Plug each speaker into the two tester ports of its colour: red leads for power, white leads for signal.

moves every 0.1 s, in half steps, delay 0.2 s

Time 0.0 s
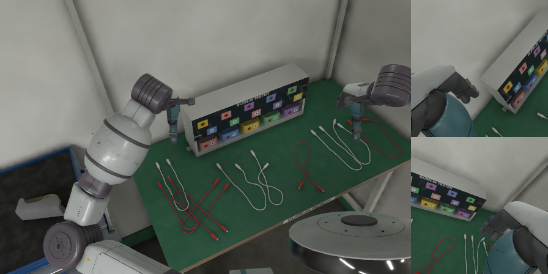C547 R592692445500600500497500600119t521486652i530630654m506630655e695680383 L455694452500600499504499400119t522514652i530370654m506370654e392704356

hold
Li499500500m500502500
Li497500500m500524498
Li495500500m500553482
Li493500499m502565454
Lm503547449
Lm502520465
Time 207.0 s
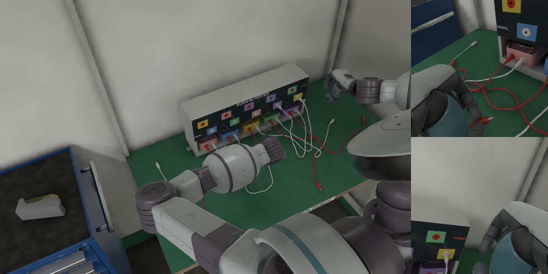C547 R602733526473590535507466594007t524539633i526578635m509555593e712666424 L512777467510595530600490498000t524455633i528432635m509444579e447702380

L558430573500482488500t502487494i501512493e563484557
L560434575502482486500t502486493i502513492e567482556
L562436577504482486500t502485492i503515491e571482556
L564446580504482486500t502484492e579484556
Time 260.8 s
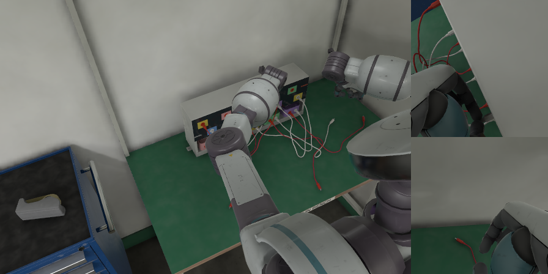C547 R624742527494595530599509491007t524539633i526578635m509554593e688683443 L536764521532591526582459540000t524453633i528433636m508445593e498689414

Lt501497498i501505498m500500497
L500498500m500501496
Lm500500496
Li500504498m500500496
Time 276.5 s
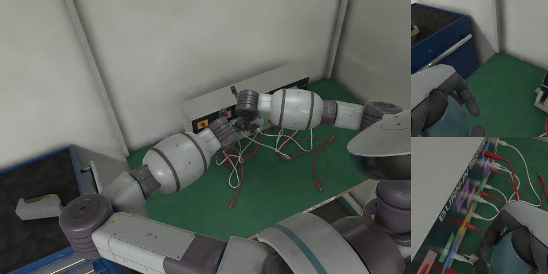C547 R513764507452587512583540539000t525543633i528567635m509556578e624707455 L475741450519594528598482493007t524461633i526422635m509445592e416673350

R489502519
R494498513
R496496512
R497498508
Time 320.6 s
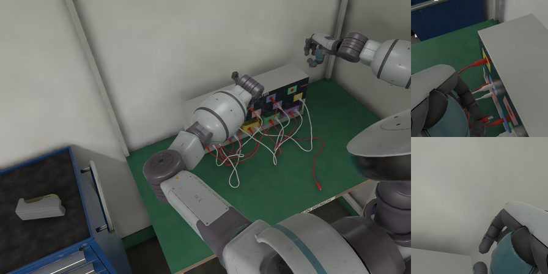C547 R587713558468590530491466593007t524539633i526578635m509554593e693678440 L504750503522587544583459539000t525455633i528432636m509444578e455688395

L489500521m500500501
L492498513
L497500510
L497500506
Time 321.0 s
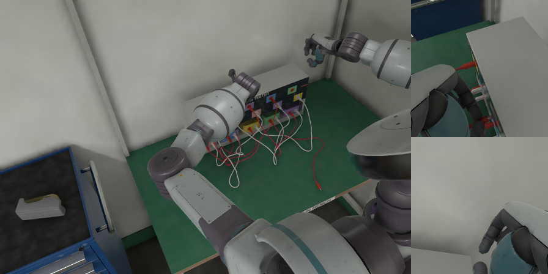C547 R587713558468590530491466593007t524539633i526578635m509554593e693678440 L501751508522587545582459540000t525455633i528432636m509444578e458688397

L497500506t502492496
Lt502490495i502510493
Lt503488495i502512493
Lt503487494i503513492
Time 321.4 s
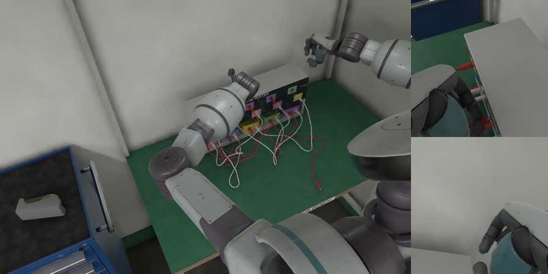C547 R587713558468590530491466593007t524539633i526578635m509554593e693678440 L501751509522587545582459539000t525455633i528431636m509444578e459688397

Lt503485493i503515491
Lt503484492i501517489
Li498517488
Lt505484491
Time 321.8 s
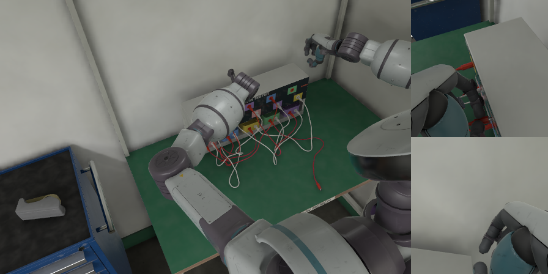C547 R587713558468590530491466593007t524539633i526578635m509554593e693678440 L501751509522587545582459540000t524454634i532432636m509444578e459688397

hold
Lt504485492i503515490
Lt504484491i504516489
L498500502
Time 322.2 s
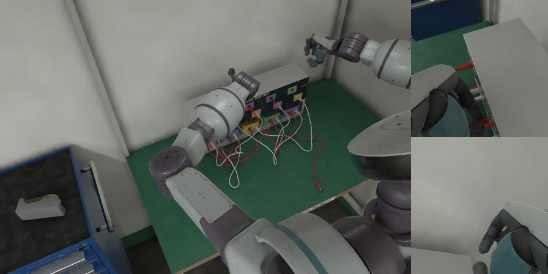C547 R587713558468590530491466593007t524539633i526578635m509554593e693678440 L501751509522587545582459539000t525454633i527432636m509444578e459688397

hold
hold
L497502504
hold
hold
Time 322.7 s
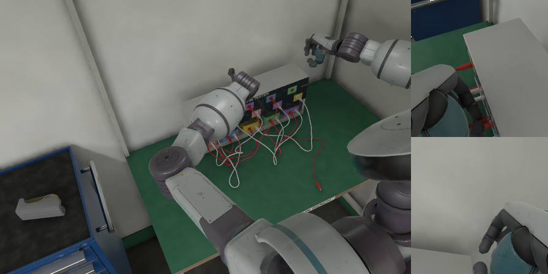C547 R587713558468590530491466593007t524539633i526578635m509554593e693678440 L501751509522587545582459539000t524454633i527432636m509444578e459688397

hold
L497500504
L495500507
L495500509
L492500513
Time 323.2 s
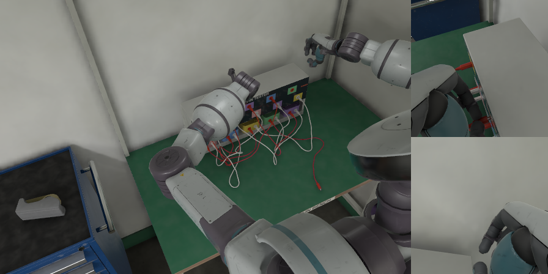C547 R587713558468590530491466593007t524539633i526578635m509554593e693678440 L501751510522587545582459539000t524454633i527432636m509444578e459688397

L492500515
L492498515
L492498515e505488507
L492500515t503484491i503516490
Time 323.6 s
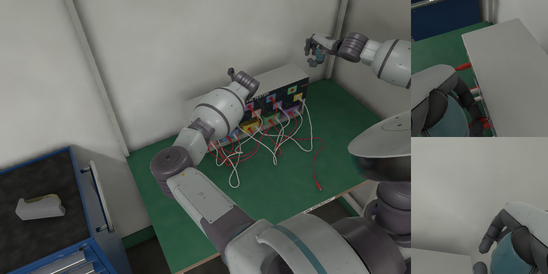C547 R587713558467590530491465593007t524539633i526578635m509554593e693678440 L501751510522587545582459539000t523454633i527432636m509444578e460688398

L492500513
hold
hold
L499502504
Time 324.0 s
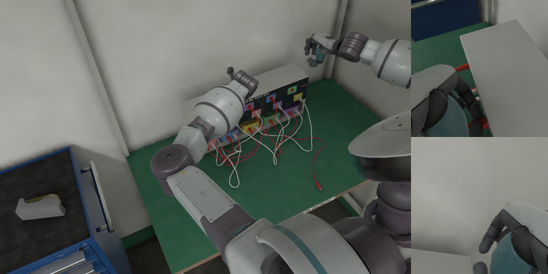C547 R587713558467590530491465593007t524539633i526578635m509554593e693677440 L500751511522587545582459540000t523454633i529431636m509444578e460686398

hold
L499502504
hold
L500500500500500500500
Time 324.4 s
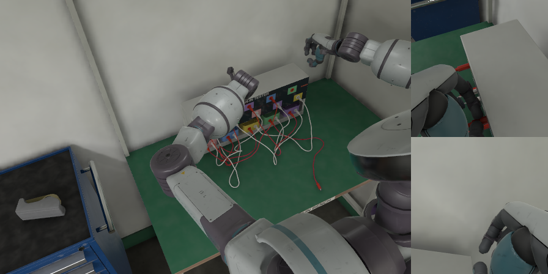C547 R587713558468590530491466593007t524539633i526578635m509554593e693677440 L500751511522587545582459540000t523454633i530431636m509444578e460687398

hold
hold
hold
L500500500500500500500
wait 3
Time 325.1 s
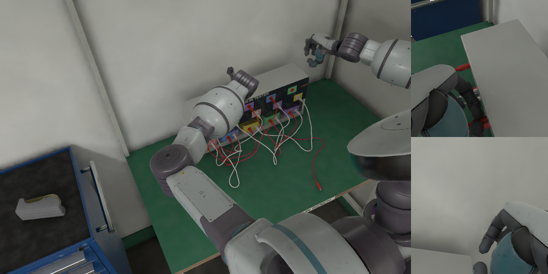C547 R587713558468590530491466593007t524539633i526578635m509554593e693678440 L500751511522587545582459540000t524454633i530431636m509444578e460687398

R499508492500494500500 L497500506t503485492
R501516482498488500500 L495502509502502502500t501493497i500507496
R501528464494480499500 Lt500501500i500500501
R499538449492470499500 L497502506i500499500
R498550431490460497500 Lt501501500
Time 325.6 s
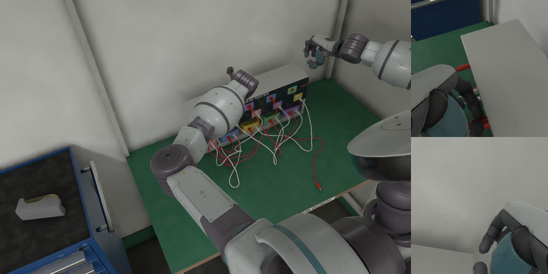C547 R587715556467590528487466593007t524539633i526578635m509554593e695677439 L500751511522587545582459540000t523454633i529431636m509444578e460687398

R498554413488452496500 L500502500t501501500i500499499
R500552401488446496500 L501496496t501502500i500498500
R499548395488444496500 L499492494t501506501i500493500m500501502
R497548393489444494500 L499484490t501508500i498492500m500501507
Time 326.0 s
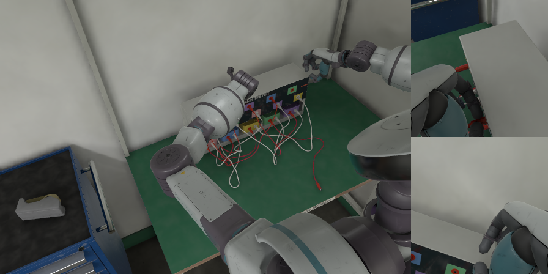C547 R586724541464592513462472588007t524539633i526578635m509554593e701674434 L500751511521587545582459539000t523456633i529430636m509444578e460687398

R495552390489444492500 L501476482t501504500m500500507
R495562392489446492500 L499468465498502500500t500501500i498498500m500500507
R494568398489448490500 L493464451498506502500t500499500m500500507
R494576402491450491500e491522505 L483466433497512506500i499501499m500501506e443480462
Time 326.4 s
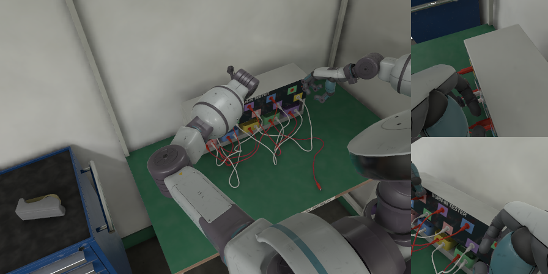C547 R586735518467594493430481568007t524539633i526578635m509554593e706673429 L500747509521587545582459539009t524462633i528422636m509445584e458686397

R493582404493452491500e487524506 L475472420495518507500m500501504e432478450
R495588406493454491500e483530508 L463480404495524509500e424480435
R495590408493454489500e479536509 L454490395494530511500e418482422
R494590410495454489500e476538511 L445498389494532513500e415482413
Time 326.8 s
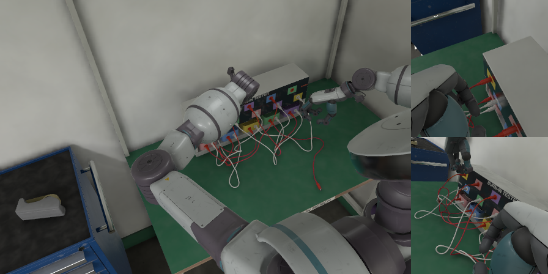C547 R585751497479595479409489540007t524539633i526578635m509554593e705677429 L497741496521588542587463533007t524462633i527422635m509446592e447683389

R494590410497456490500e474538513 L443506387492534515500e420484408
R496584417499458490500 L445508389494532515500e427482405
R496576425499460490500 L450506398496530514500e435480404
R497566437499466492500 L456506413496526512500e447484416
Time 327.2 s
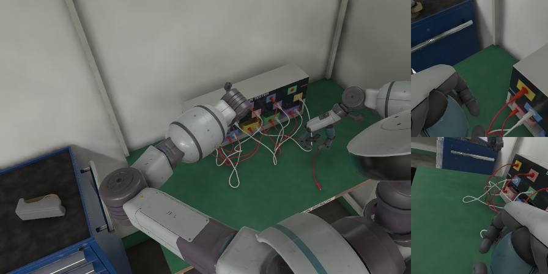C547 R585770478494596472401496509007t524539633i526578635m509554593e701684431 L487740473521591534595473514007t524462633i526422635m509446592e429679372

R497554449499472494500 L465504430497520510500e461486430
R499538467501480496500 L478504453497512506500e474490452
R499524482501488496500 L486502472499508504500
R501514490 L494504487
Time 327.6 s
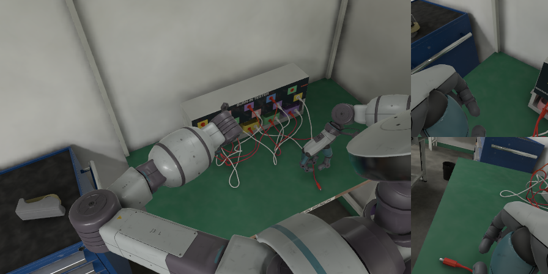C547 R584784464506596472401502484007t524539633i526578635m509554593e696691433 L478741454519594529598481496007t524462633i526422635m509446592e418676354

R498502498
R500498502500500500500 L500498500
hold
hold
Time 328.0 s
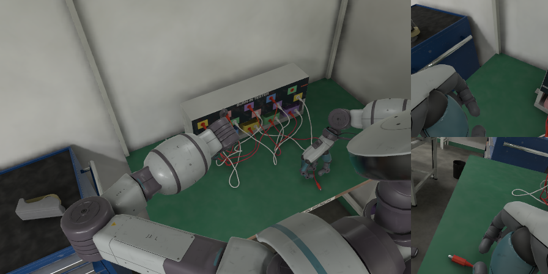C547 R585787461509596472402503479007t524539633i526578635m509554593e694693434 L476741450518594528598483493007t524462633i526422635m509446592e416675350

hold
R503504490
R507510481500502500500
R508520469
R509524465500502500500
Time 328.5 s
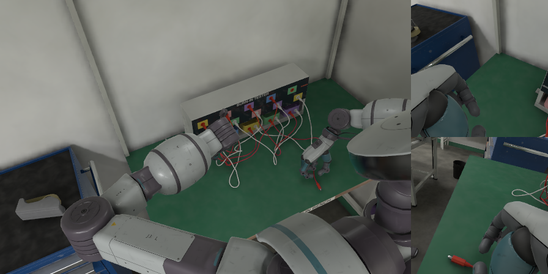C547 R585787460509596472402503479007t524539633i526578635m509554593e694693433 L476741450518594528598483493007t524462633i526422635m509446592e416675350

R508528473500502500500
R506524487500502500500
R501518496
R500512500
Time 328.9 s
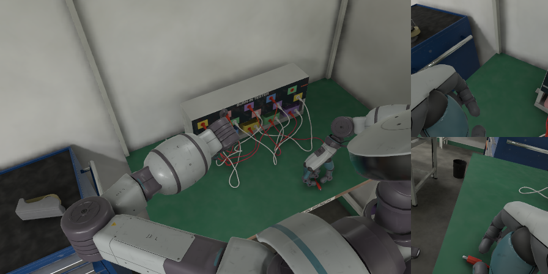C547 R586792454509596472402504480007t524539633i526578635m509554593e697693431 L476741450518594528598483493007t524462633i526422635m509446592e416675350

R500506500
hold
L500500500
hold
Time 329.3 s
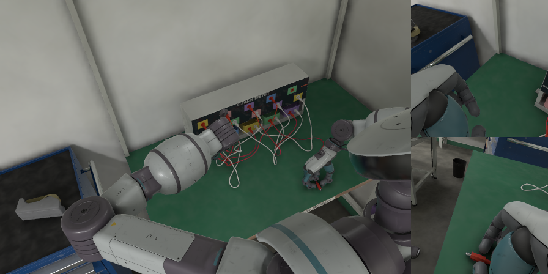C547 R587795454509596472402503481007t524539633i526578635m509554593e696694431 L476741450518594528598483493007t524462633i526422635m509446592e416675350

Rt500501500i500498500
Rt499504500i500495500
Rt500504500
Rt500504500i501495500
Rt500503500i501495500
Rt500503500i501495500
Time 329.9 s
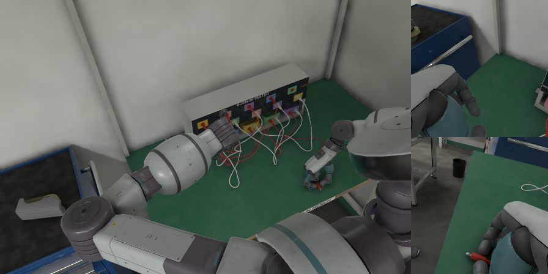C547 R587795454509596472402504481002t524542633i527574635m509554593e696694431 L476741450518594528598483493007t524462633i526422635m509446592e416675350

Rt500501499i500498499
Rt501507496i501493496m500500497
Rt502513492i503488492m500499496
Rt502515492i503486492m500500496
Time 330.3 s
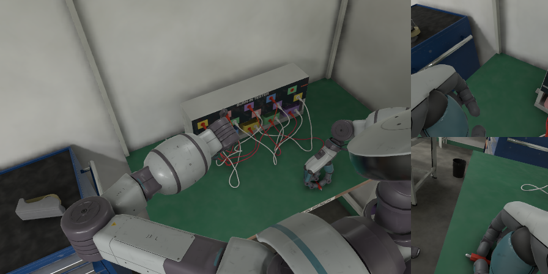C547 R587795454509596472402504481000t524544634i527570636m509554593e696694431 L476741450518594528598483493007t524462633i526422635m509446592e416675350

Rt502516492i502485491m500500496
Rt501512494i499488494m500500496
Rt501508496i498493496m500500496
Rt501506497i499494497m500500496
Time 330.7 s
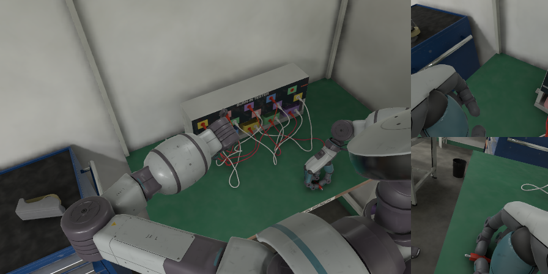C547 R587795454509596472402504481000t525545633i531568635m509554588e696694431 L476741450518594528598483493007t524462633i526422635m509446592e416675350

Rm500500496
Rm500500496
hold
R500500500t502507497m500501498
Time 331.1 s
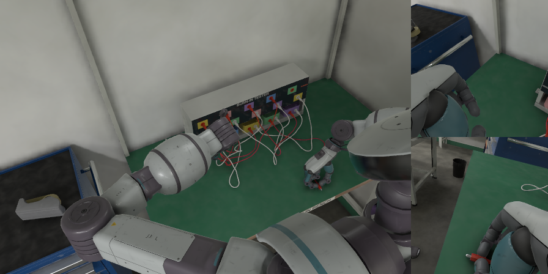C547 R587795454509596472402504481000t524545633i527569635m509554583e696694431 L476741450518594528598483493007t524462633i526422635m509446592e416675350

R500496500
R500492500
R499486504500504500500
R499478508500508500500
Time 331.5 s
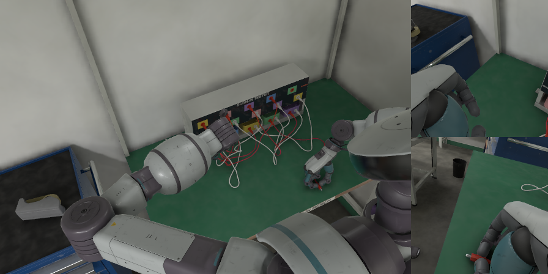C547 R587795454509596472402504481000t524545633i527569635m509555579e696694431 L476741450518594528598483493007t524462633i526422635m509446592e416675350

R499464518500518498500
R500452528501528496500
R498444542499542494500
R499442550499554494500t501508497i501493496m500501499
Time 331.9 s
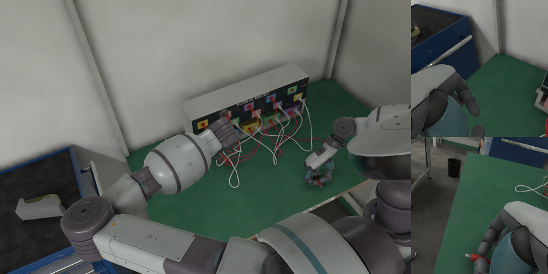C547 R586790455508596471401504487000t524545633i527569635m509555579e698692430 L476741450518594528598483493007t524462633i526422635m509446592e416675350

R498444558499560492500t502510496i502491495e523456493
R500448561499562492500t502511495i502490494e519458497
R497448562497564494500t502513494i502488493
R498452560497566494500t503514493i503486492
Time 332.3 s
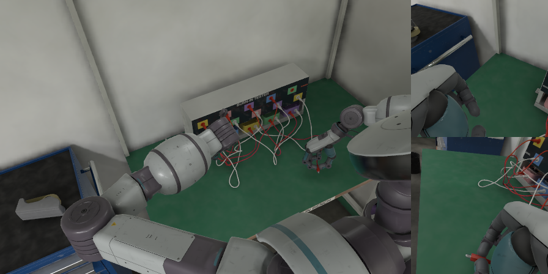C547 R586778466502595469403510523000t524545633i527569635m509556579e703684429 L476741450518594528598483493007t524462633i526422635m509446592e416675350

R497450562497566494500t503516492i503485491
R497450562495564493500
R497454562493564493500
R497454562495564495500t502515492
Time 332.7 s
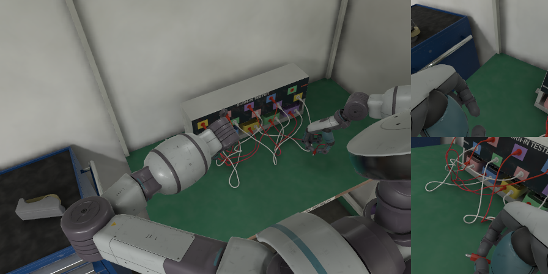C547 R585767479492594468425515564000t525545633i528569635m509556578e706678428 L476741450518594528598483493007t524462633i526422635m509446592e416675350

R498458560495564495500
R498462558493564495500
R496468560492564497500e475506523
R496474560492566497500e470506526
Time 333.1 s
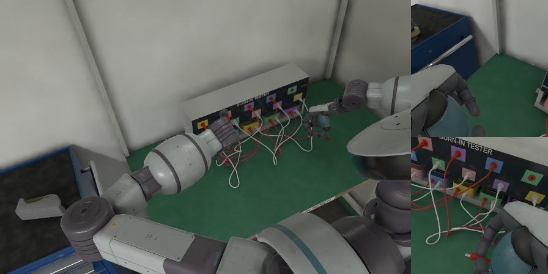C547 R584757492480593469462522590000t525546633i530569635m509556578e705677430 L476741450518594528598483493007t524462633i526422635m509446592e416675350

R496478560492566497500
R496482558492564499500
R496482558492564501500
R496482558492564501500
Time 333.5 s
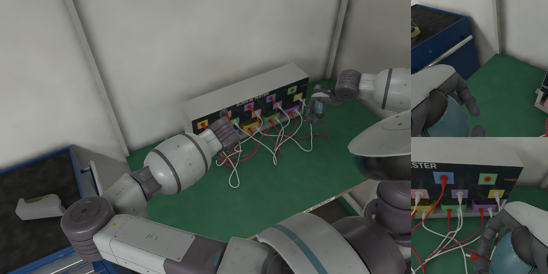C547 R583751505468592476507528596000t525546633i530569635m509556578e699678435 L476741450518594528598483493007t524462633i526422635m509446592e416675350

R496482558492564501500
R492484557492564501500e446514537
R492494555494564503500
R492504555494560503500
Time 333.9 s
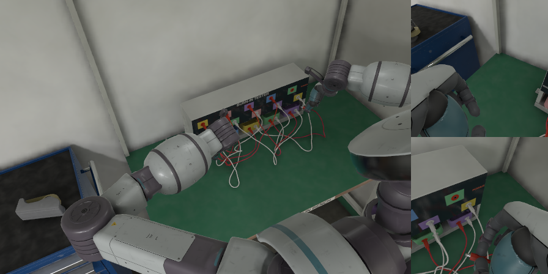C547 R582747518457590488548534581000t525546633i530569635m509556578e691682440 L476741450518594528598483493007t524462633i526422635m509446592e416675350

R493514548494552503500
R494516540495544503500
R496520528498532502500
R498518516500520500500
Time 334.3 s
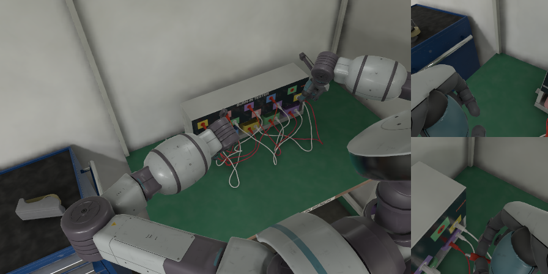C547 R581746529453588501574539555000t525546633i530569635m509556578e680686447 L476741450518594528598483493007t524462633i526422635m509446592e416675350

R499510508t503513493i501486491
Rt502509496i500489494m500500499
R500500500t502506497i500493496
hold
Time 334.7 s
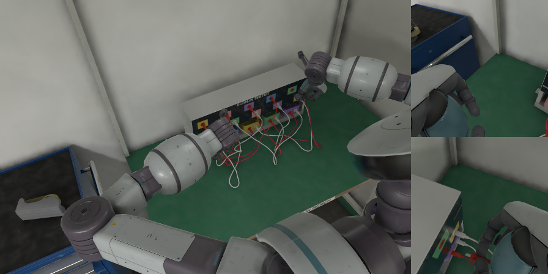C547 R580750534452587510583541538000t525546633i528569635m509556578e675689449 L476741450518594528598483493007t524462633i526422635m509446592e416675350

hold
Rm500500501
hold
hold
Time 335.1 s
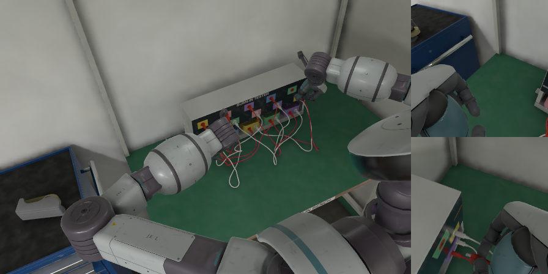C547 R580750534453587510583541538000t525545633i527569635m509556578e674689449 L476741450518594528598483493007t524462633i526422635m509446592e416675350

R496498512500502500500
R488498525502504500500
R483500534502506500500e471500516
R481502538502506502500e469500516
R483500532
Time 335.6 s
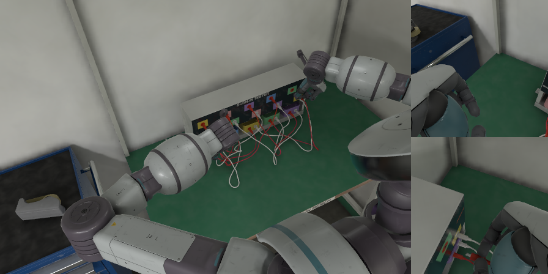C547 R579749537453587511583540538000t525545633i527569635m509556578e672689450 L476741450518594528598483493007t524462633i526422635m509446592e416675350

R487496522
R494500513
R497500510
R497500508502500500500
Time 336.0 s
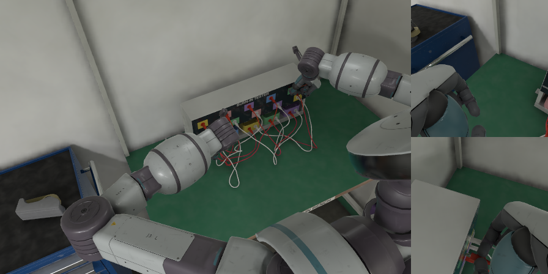C547 R575749543452587513584541536000t525545633i527569635m509556578e667690453 L476741450518594528598483493007t524462633i526422635m509446592e416675350

R497500506
R497500504t502508496i502492495
Rt502510496i502490494
Rt502512495i502488493
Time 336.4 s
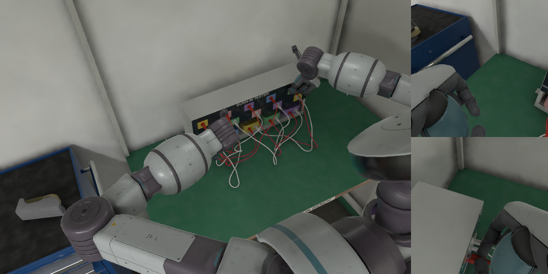C547 R575749545452587513584541536000t525545633i527569635m509556578e666690453 L476741450518594528598483493007t524462633i526422635m509446592e416675350

Rt502513494i502487492
Rt503515493i503485491
Rt503515492i503484490
R497500504
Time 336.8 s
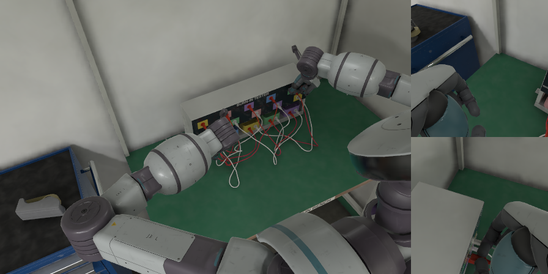C547 R575749545452587514584541536000t525545633i527569635m509556578e666690453 L476741450518594528598483493007t524462633i526422635m509446592e416675350

Ri502484489
R495496503
R495498503
R497500506
